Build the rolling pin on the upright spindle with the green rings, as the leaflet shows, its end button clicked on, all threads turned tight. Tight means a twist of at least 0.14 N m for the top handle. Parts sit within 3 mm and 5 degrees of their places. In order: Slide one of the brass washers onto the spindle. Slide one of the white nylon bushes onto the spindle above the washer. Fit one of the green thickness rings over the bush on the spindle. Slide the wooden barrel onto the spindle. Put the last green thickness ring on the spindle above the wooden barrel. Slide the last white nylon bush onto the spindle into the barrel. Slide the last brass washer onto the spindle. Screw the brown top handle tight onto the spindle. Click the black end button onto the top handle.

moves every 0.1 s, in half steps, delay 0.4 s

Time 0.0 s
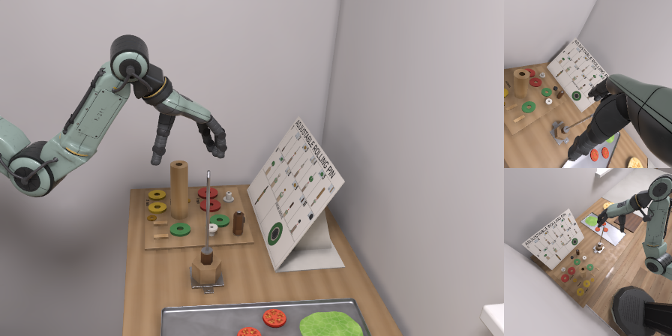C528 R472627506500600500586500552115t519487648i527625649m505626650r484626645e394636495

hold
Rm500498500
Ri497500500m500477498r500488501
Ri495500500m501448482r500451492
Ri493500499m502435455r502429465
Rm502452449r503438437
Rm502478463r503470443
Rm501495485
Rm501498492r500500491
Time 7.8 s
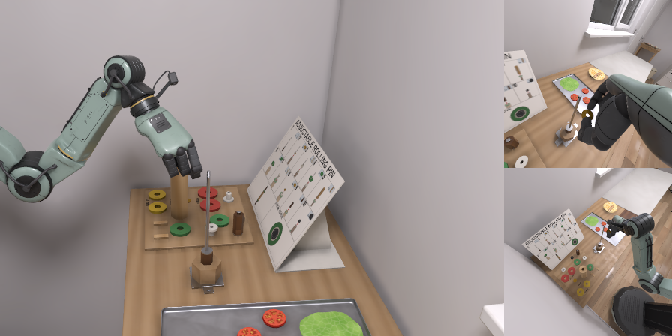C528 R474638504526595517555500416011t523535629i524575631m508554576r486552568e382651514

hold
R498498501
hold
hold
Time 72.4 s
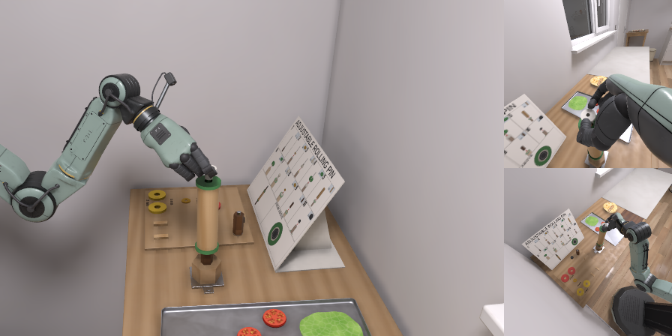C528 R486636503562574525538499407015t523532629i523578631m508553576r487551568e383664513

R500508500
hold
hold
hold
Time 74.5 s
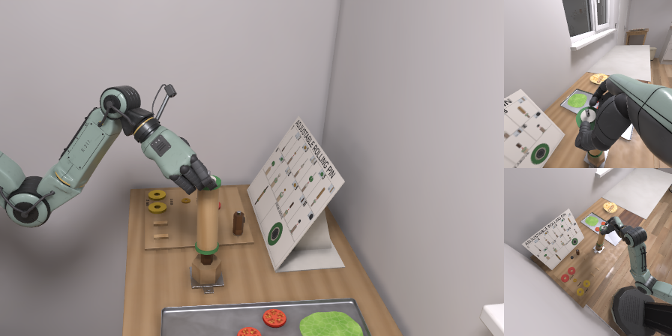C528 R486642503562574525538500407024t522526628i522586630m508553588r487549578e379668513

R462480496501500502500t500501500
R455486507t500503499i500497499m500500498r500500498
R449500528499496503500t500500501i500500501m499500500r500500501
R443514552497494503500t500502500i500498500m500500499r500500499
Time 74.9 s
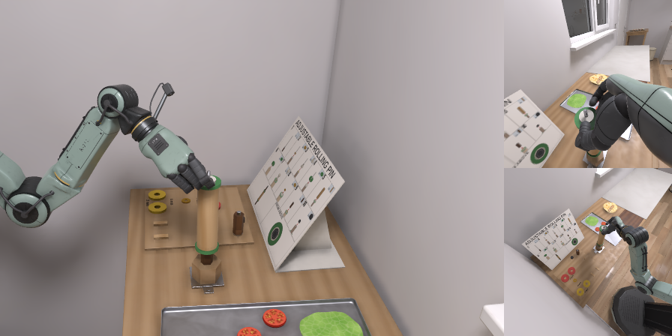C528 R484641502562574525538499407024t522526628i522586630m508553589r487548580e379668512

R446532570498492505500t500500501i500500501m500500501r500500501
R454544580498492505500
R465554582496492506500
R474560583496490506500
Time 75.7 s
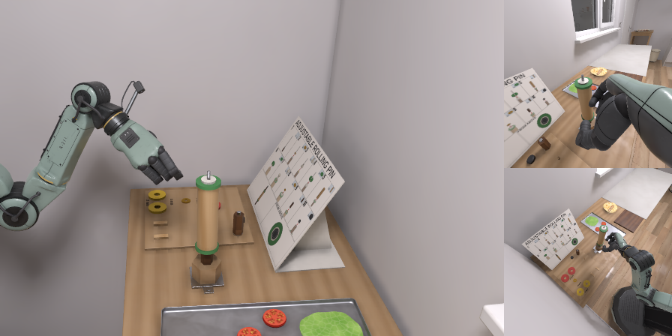C528 R464649523557578527545498411021t522528629i523584631m508553589r487548579e367677521

R503568578496488506500
R503568578498488505500
R503568578498488505500
R503566578498488505500
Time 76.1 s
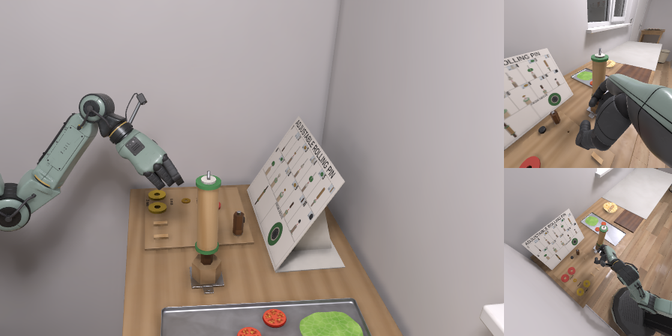C528 R462664542551581530552499414021t522528629i523584631m508553589r487548579e358681526

R501564579498488505500
R499564580498488505500
R495558575500490504500
R490552568499490503500
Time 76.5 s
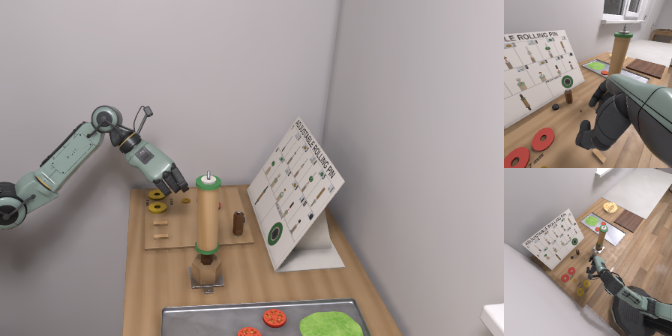C528 R462679559545584532559499419021t522528629i523584631m508553589r487548579e353683530

R491548559499492503500
R494546552499494503500
R498536539
R499528526
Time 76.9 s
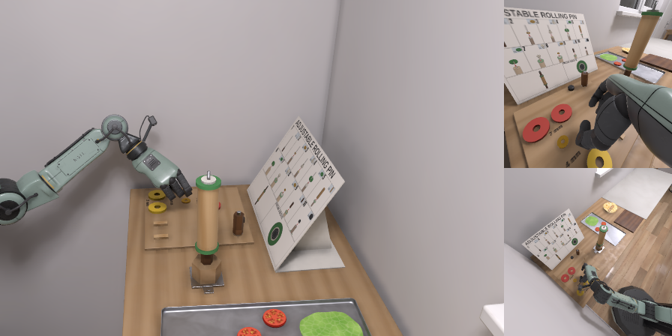C528 R461693576539586533565500424021t522528629i523584631m508553589r487548579e351683535

R499514513
hold
hold
hold
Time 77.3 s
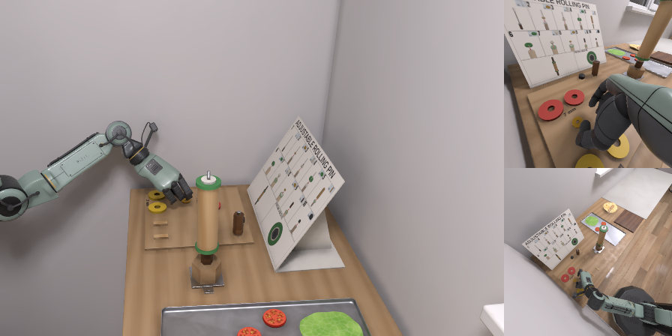C528 R460702587537587534568500427021t522528629i523584631m508553589r487548579e350682538

R509512507
R516522513
R518524514
R516524513t500502500i500498500
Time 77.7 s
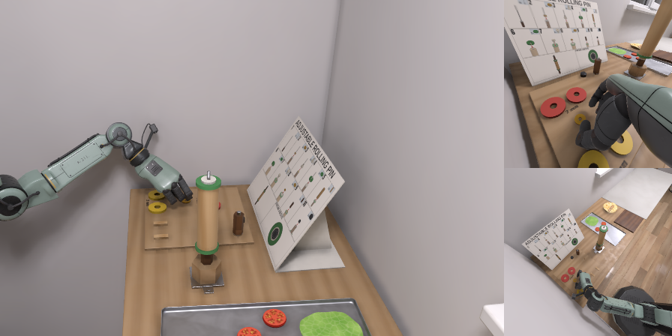C528 R460703588537587534568500427021t522528629i523584631m508553589r487548579e350682539

R507522508t500505500i501495500
R501516502i501495500
R500508500i501495500
Rt500502500i501495500
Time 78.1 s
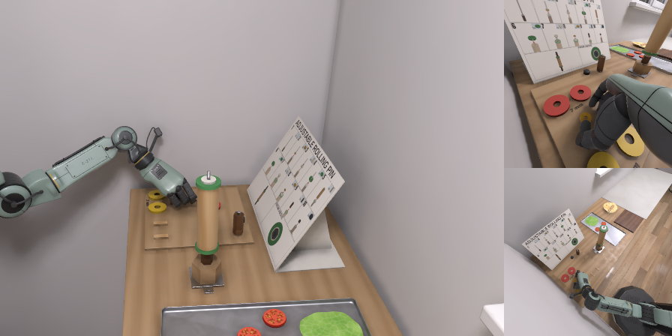C528 R463708590537587534568500427021t522528629i523584631m508553589r487548579e351681540

Ri500495500
Rt500502500i500495500
Ri500498500
Rt500501499i500498499
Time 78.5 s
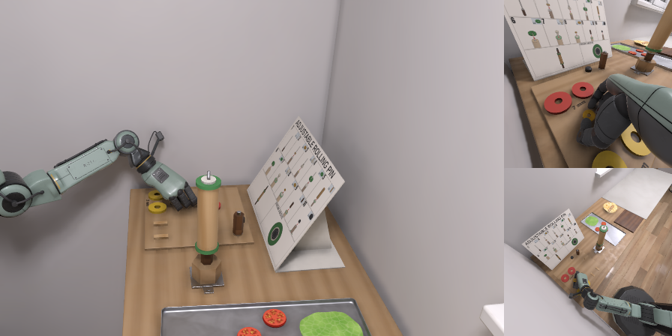C528 R464711591537587534568500427013t523533629i524578631m508553589r487548579e352681540

R500502500t500503498i501496497m500500497r500500497
Rm500500496r500500496
Rt500501499i501497499
Ri500497499m500500496r500500497
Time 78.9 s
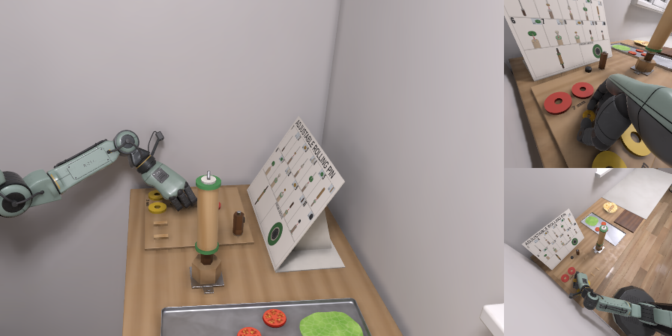C528 R464711591537587534568500427011t523534629i524575631m508553589r487548579e352681540

R500498500m500500496r500500497
R500490500r500501497
R501478497
R504460488
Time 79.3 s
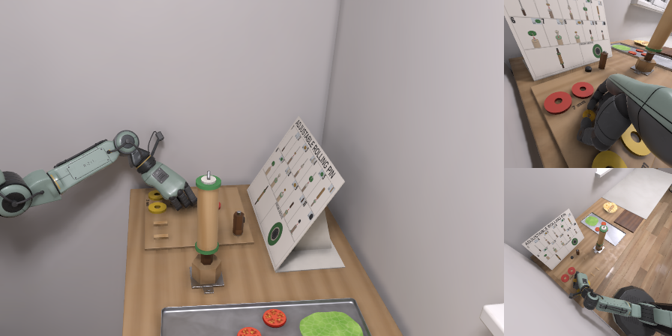C528 R464711591537587534568500427011t523534629i524575631m508553586r487548576e352681540

R507448474
R512436454500502500500
R517428440
R521424432500504500500m500500499r500501499
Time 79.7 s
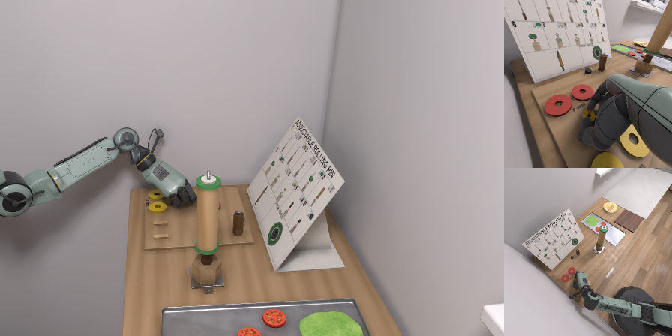C528 R464707590537587534568500427011t523534629i524575631m508553582r487549573e352680540

R520424430501506502500t499502499i501496498m500500498
R520424430i501497498
R522426429498504501500i501496498r500500499
R521426427498506501500i500497499m500500499
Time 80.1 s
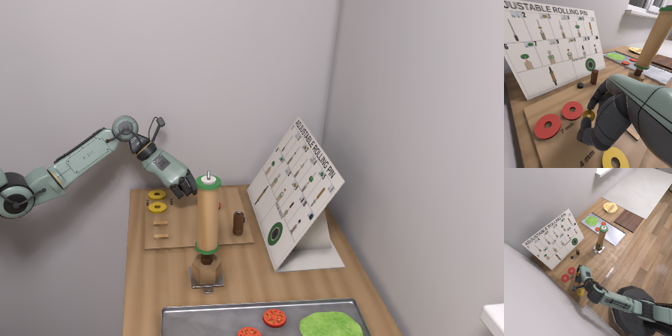C528 R467693579537586534567500426011t523534629i524575631m508553582r487549572e355680538

R519426428500506500500t499501499
R520424430500506500500
R521424427498506501500t500501499m500500501
R521424427
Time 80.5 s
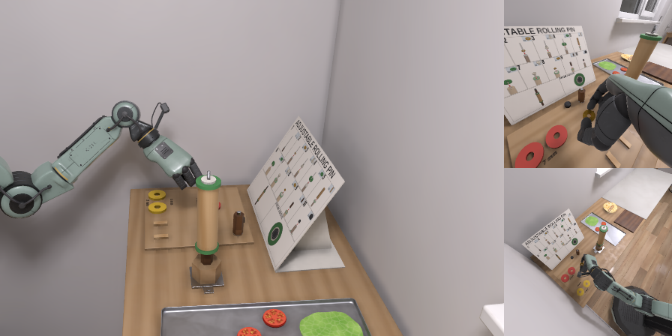C528 R471676564538587532564500423011t522534629i524575631m508553580r487550571e362677535

R519426428500504500500r500500501
R519428426500506500500
R520428424
R522432423500504500500
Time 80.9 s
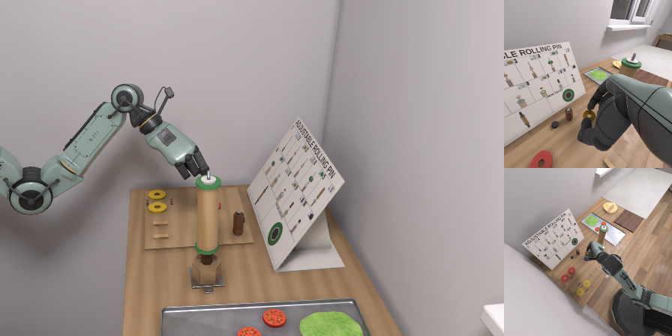C528 R476659547539587530561500421011t522534629i524575631m508553580r487550571e371672531

R519440422
R517452423500504500500
R515464423497504499500
R511480429
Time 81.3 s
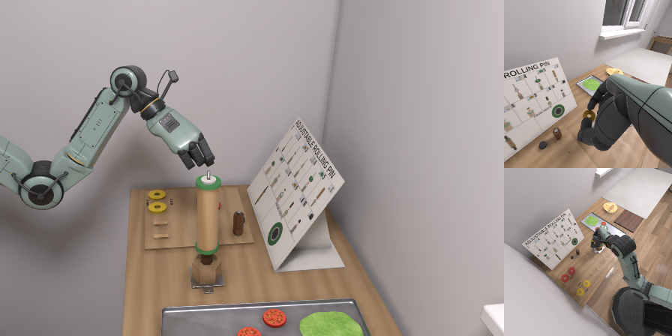C528 R480643531540587530559500419011t522534629i524575631m508553580r487550572e382664526

R510492436500502500500
R508500450
R507506463
R504506481
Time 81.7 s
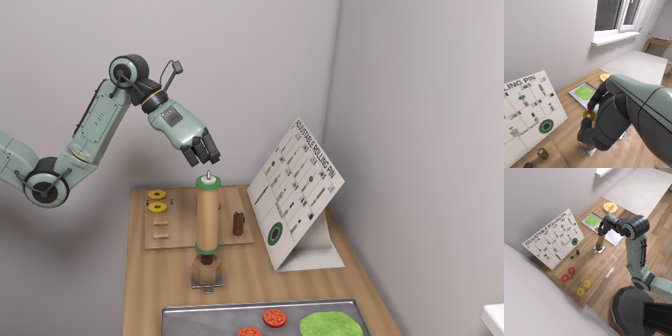C528 R484634514541587528557500418011t522534629i524575631m508553580r487550572e390657517

R500502494499502498500
hold
hold
R503504501
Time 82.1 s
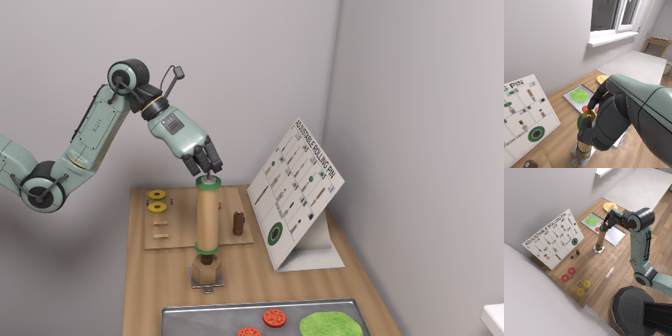C528 R486634504541587528556500417011t522534629i524575631m508553580r487550572e391656510

R503510501
R502512499
R500512500
R500510500
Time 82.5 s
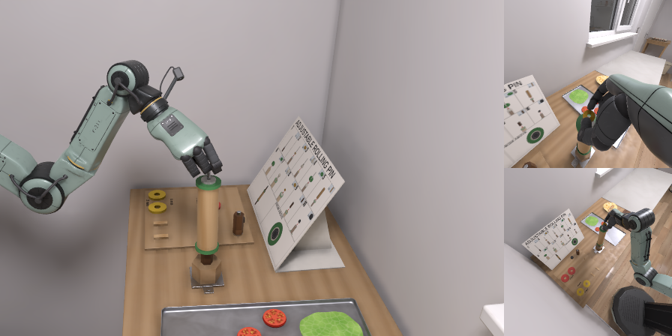C528 R486634504542587528556500417011t522534629i524575631m508553580r487550572e390656510

R500510500
hold
hold
hold
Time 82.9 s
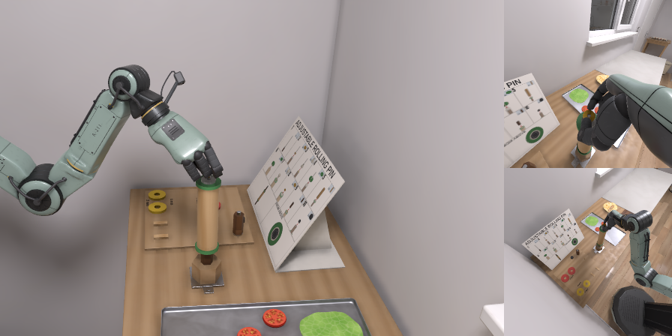C528 R486637504542587528556500417011t522534629i524575631m508553580r487550572e389657510

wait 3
R500508500
R500514500
R500516500
R500512500i501498499
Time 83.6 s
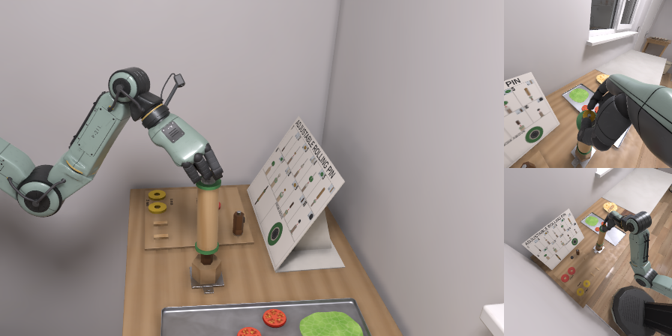C528 R486638503542587528556500417011t522534629i524575631m508553580r487550572e389658510

R498508501t500500499i500499500
Rt500499500i500501500
R500500500
Rt500498501i500502500
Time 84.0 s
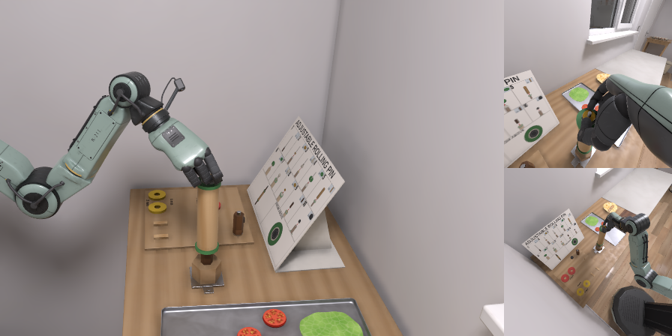C528 R486641503542587528556500417011t522534629i524575631m508553580r487550572e388660510

Rt500496500i499505500m500500504r500499503
Rt500494500i499508500m500500506r500499505
Rm500500507r500499506
Rt500499500m500500505r500499505
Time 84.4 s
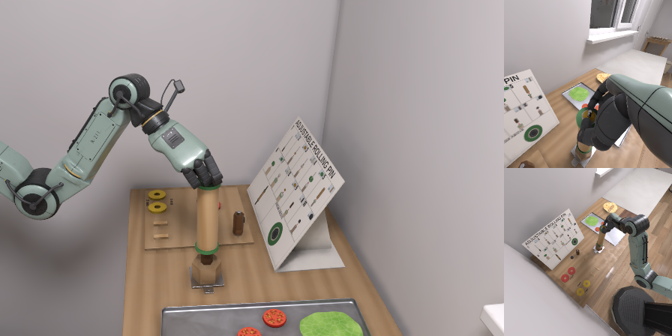C528 R486642504542587528556500417012t522533629i524576631m508553580r487550572e387660510

Rm500500503
hold
Rm500500501
hold
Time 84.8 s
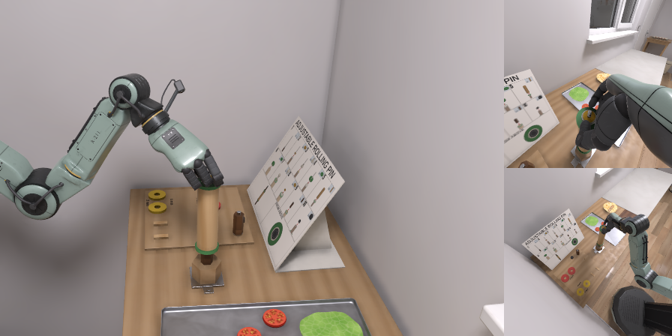C528 R486642503542587528556500417022t522527629i523584631m508553587r487549577e387660510

hold
R492496495
R482490488
R474484482
R469482480
R474484482
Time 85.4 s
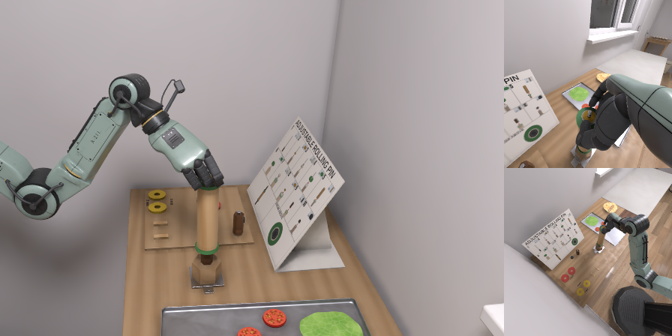C528 R486642503542587528556500417021t522529629i523584631m508552589r487548579e387660510

R482488488
R492494495
R497498499
hold
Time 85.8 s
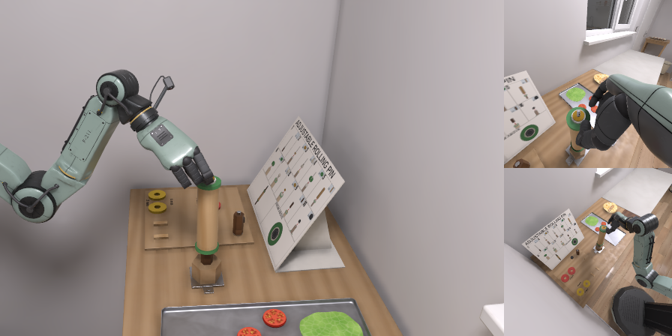C528 R480638499542586528556499417021t522529629i523584631m508552589r487548579e386661508

hold
Rt500499501i499501502
Rt501493509i498509511
Rt501479518i497525518
Rt501467518i498533515
Rt500470510i500527506
Rt498480501
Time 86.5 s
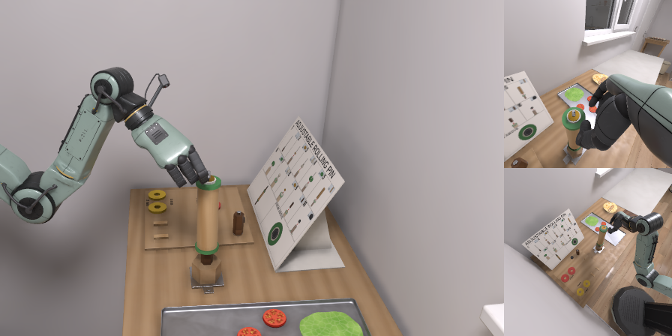C528 R478637498542587528556500417021t522529629i522584631m508552589r487548579e386661507

Rt496491499i500507499
Rt497494499
hold
hold
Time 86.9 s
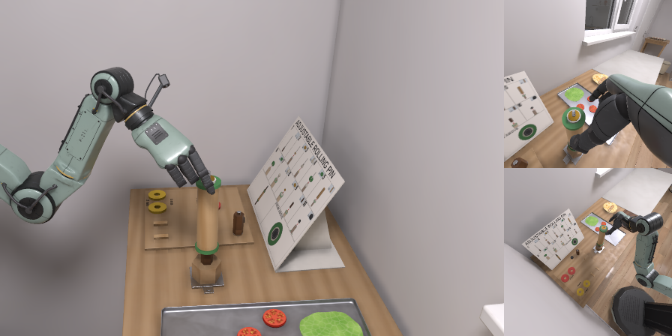C528 R479637498542587528556500417069t523497649i519618650m508552589r487548579e386661507

hold
hold
hold
hold
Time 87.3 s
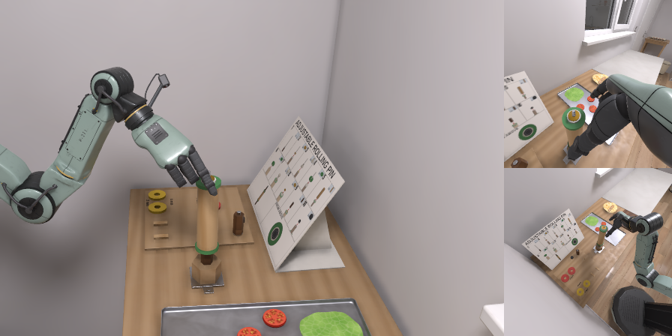C528 R479637498542587528556500417083t520487647i520625648m508552589r487548579e386661507

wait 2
R499494515499498503500t500503501i500494502
R504486533497494503500t500506502i500491502
R517480554493490505500t500509501i500488501
R529482570492488507500t500511500i500489500
R539490577488484509500t500511500i500490500
R540502577487482510500t499510500i500490500
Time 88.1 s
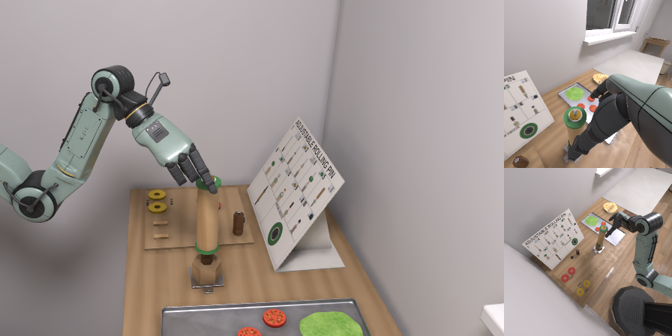C528 R479636500540587528557500418080t520488648i519623649m508552589r487548579e387660507

R538516571488482509500t499510500i500489500
R534532564488482509500t500510500i500489500
R531550557487480510500t500510500i500489500
R526568550485478510500t500510500i500489500
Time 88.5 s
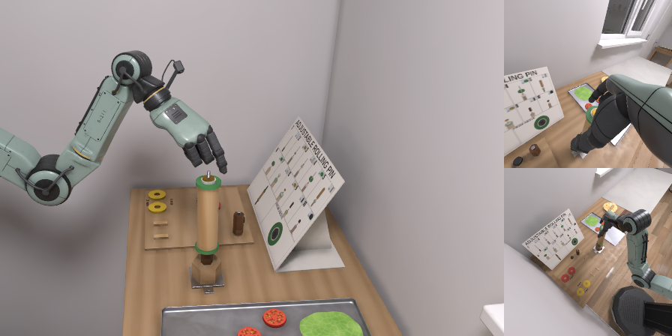C528 R485634515532591525565498424060t520501649i520608650m508552589r487548579e392654515

R523582543485476510500t500510500i500490500
R520594535485476512500t500510500i500495500
R518598530485476512500t500504500i500499500
R517596528485476510500t500502499i500494499m500500499
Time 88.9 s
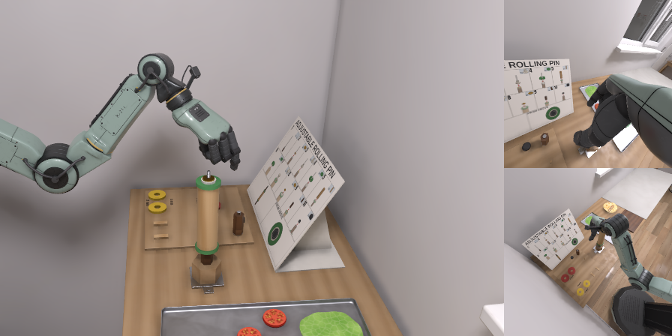C528 R492642529521596519576496435041t519513649i520594650m508552589r487548579e394650523

R521586533487478510500i500498500m500500501
R527574537488482509500t500503500
R528560539490484506500t500502500i500499500m500500501
R525550537493488503500t500506500i500494499m500500498r500500498
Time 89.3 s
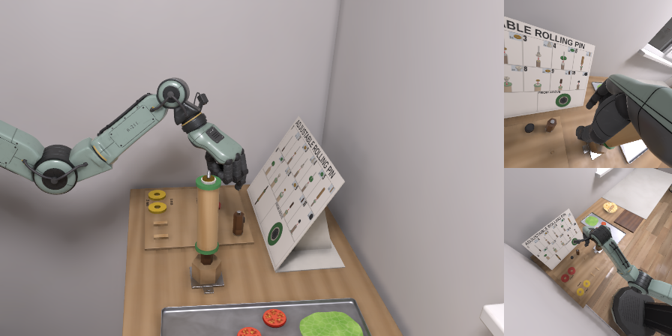C528 R496662536508599510587498451028t519523649i520588650m508552589r487548579e391652526

R520538529496492501500t500501500i499500500m500500499r500500501
R512528519498496501500t500501500m500500501r500500501
R505516509m500500501
Ri500501500
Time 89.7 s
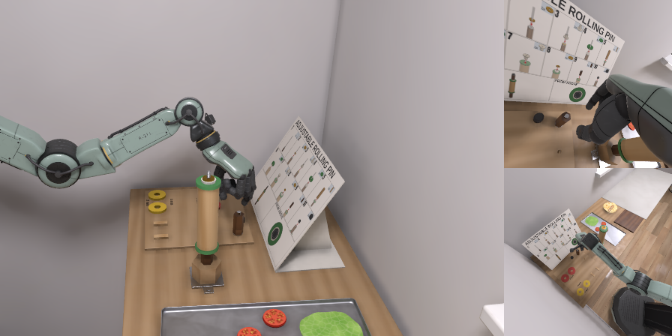C528 R501678544501600502593500463025t519525648i520585650m508552590r487548579e392650530

hold
hold
R503516503
R505530507
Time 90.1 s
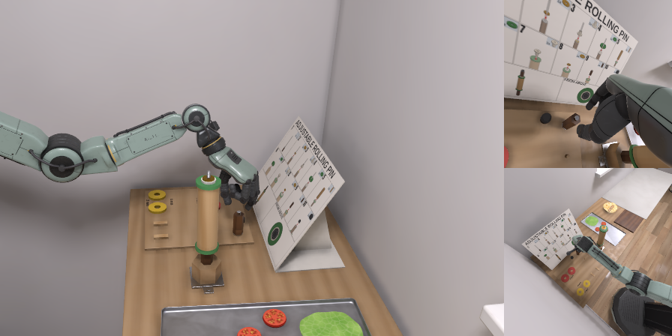C528 R503683548499600500594501466023t519526648i520585650m508552590r487548580e394647532

R503534507
R503530507
R501526504
R501522502t500501500i500498500
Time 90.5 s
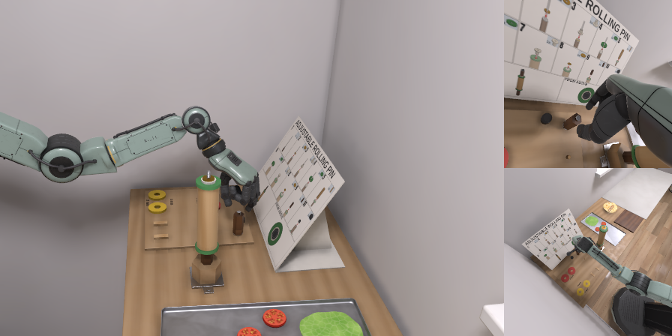C528 R504685548500600500594500465023t519526648i520585650m508552589r487548580e393648532

R500522500t500504500i500495500
R500520500
R498512501t500504500i501495500
Rt500503500i501495500
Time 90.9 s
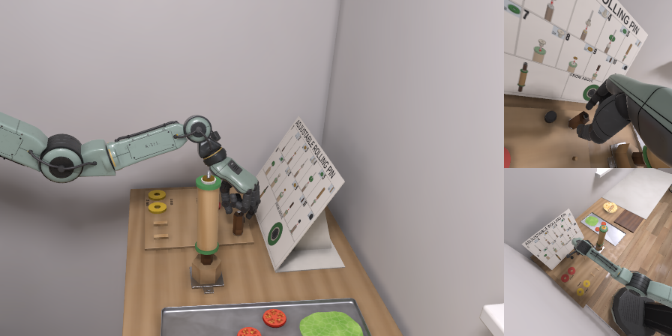C528 R504692550500600500594500465023t519526648i520585650m508552589r487548580e393648532

R500498500t500503500i501495500
Rt500503500i500495500
Rt500504500i500495500
Rt500504500i500499500
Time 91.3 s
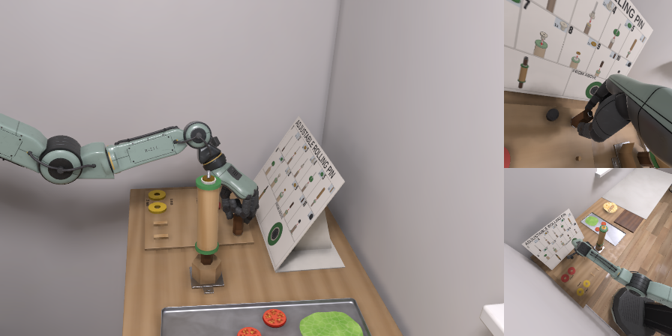C528 R504695550500600500594500465016t520530648i520580650m508552589r487548580e392649532

Rt500503499i501495498r500500499
Rt501510497i502488496m500500497r500500497
Rt501516495i503481494m500500496r500500496
Rt502518495
Rt502518495m500500496r500500496
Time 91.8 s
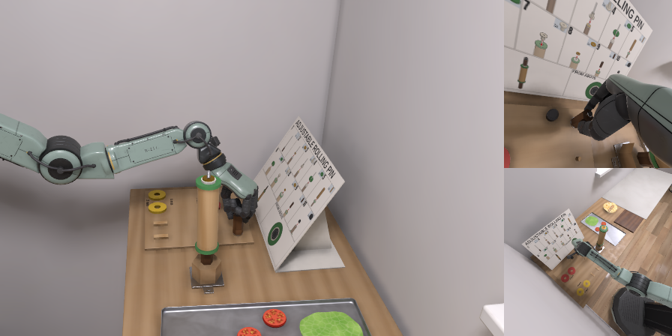C528 R504695550500600500594500465011t520533649i521576651m508552589r487548580e392649532

Rm500500496
Rm500500496r500500497
R500492500i503483494m500500496r500501497e501494502
R500480500e501482502
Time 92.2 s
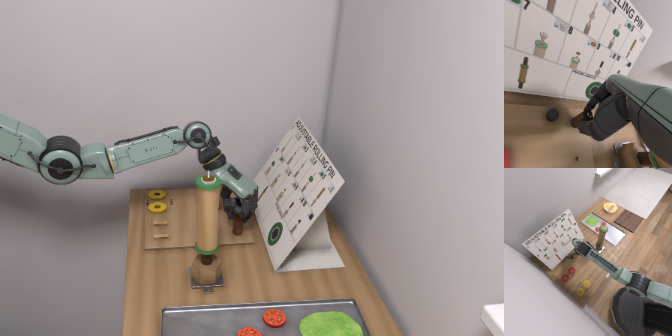C528 R504695550500600500594500465010t520534648i521573650m508552586r487548576e392649532

R500466500m500500496r500501497e501468502
R500456500e501460502
R500452500t502518495i502483494m500501497r500501497e501458502
R498454501e501460502
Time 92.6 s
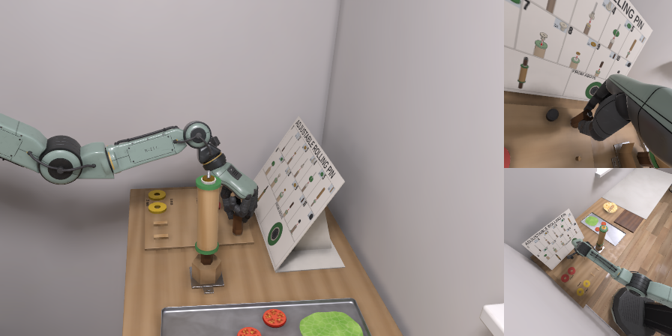C528 R504695550500600500594500465010t520534648i522573650m508552581r487549573e392649532

R498458501e500460500
R500460500m500501499r499502499e500458500
R500460500e500458500
R499460498e500460500
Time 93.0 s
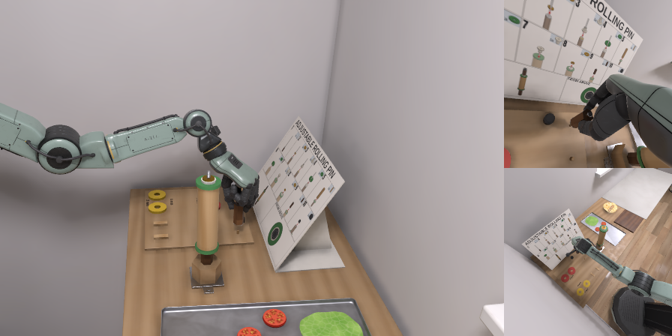C528 R504685550500600500594500465010t520534648i522573650m508553577r487550569e393641532

R500460500e500460500
R500460500e501460502
R500462500e500460500
R500458500e500460500
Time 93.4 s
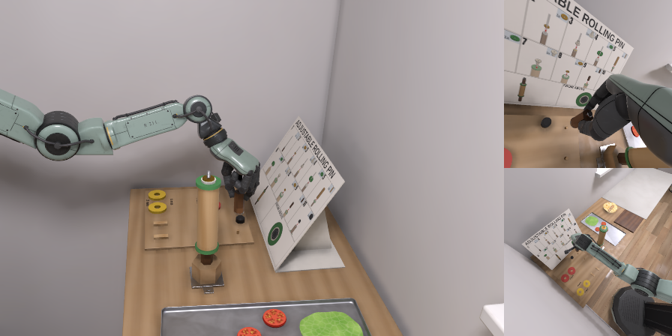C528 R504676550500600500594500465011t520534648i522573650m508554576r486552567e393632532

R500460500e500460500
R500460500e498460501
R498466501e498460501
R498474501e498464501
